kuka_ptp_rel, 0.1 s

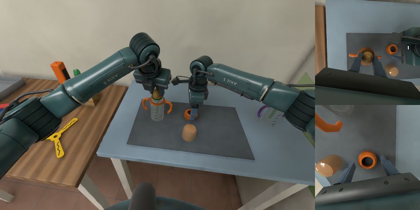R joints 75 32 -78 75 -103 90 -37, 550 -190 34, -1 0 -100, 98 -19 -1, 74. L joints 74 7 -63 82 -126 93 38, 552 -39 145, 37 -18 -91, -43 -90 0, 31. Torso joints 391. Base. Camera 113 -6 472, 74 -6 -67, -8 -100 0

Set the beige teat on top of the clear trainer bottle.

R: PTP_REL {A1 -0.54, A2 -0.13, A3 -0.22, A4 -0.37, A5 -0.32, A6 -0.67, A7 -0.18}
L: PTP_REL {A1 -0.20, A2 0.06, A3 -0.15, A4 0.10, A5 -0.12, A6 -0.18, A7 0.08}
L: GRIP(26.2)
